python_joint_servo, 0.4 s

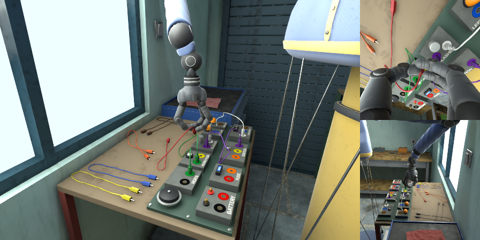R joints 90 41 -134 128 -46 -22 -18, 468 -188 112, -3 12 -99, -100 -7 2, 0, tips 0 -10 158, 15 -1 157, -15 18 162. Torso joints 928. Base. Camera 600 580 453, -10 -93 -36, -99 10 1
arm.servo_j([1.577, 0.710, -2.341, 2.235, -0.804, -0.390, -0.309])
arm.gripper.move(0.000)
arm.move_thumb(0.000, -0.010, 0.158)
arm.move_index(0.015, -0.001, 0.157)
arm.move_middle(-0.015, 0.018, 0.162)
torso.move(0.928)
base.move(0.000, 0.000, 0.000)

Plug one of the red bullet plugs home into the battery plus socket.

arm.servo_j([1.387, 0.894, -2.277, 2.310, -0.372, -0.504, -0.394])
arm.move_thumb(0.000, 0.009, 0.145)
arm.move_index(0.015, -0.011, 0.149)
arm.move_middle(-0.015, -0.007, 0.147)
torso.move(0.929)
